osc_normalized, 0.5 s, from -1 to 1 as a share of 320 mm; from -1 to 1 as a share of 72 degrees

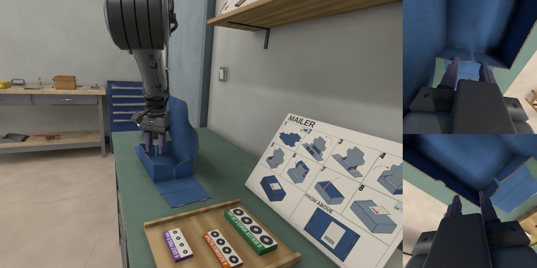R 105 -54 112, 2 3 -100, 82 -57 0, 39. L 138 140 80, 2 -6 -100, -99 -15 -1, 44. Base. Camera 5 -790 395, 33 90 -29, 94 -33 6

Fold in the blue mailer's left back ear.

[0.140, -0.086, 0.004, -0.015, 0.021, -0.481, 0.16, 0.000, 0.000, 0.000, 0.000, 0.000, 0.000, 0.06, 0.000, 0.000, 0.000]
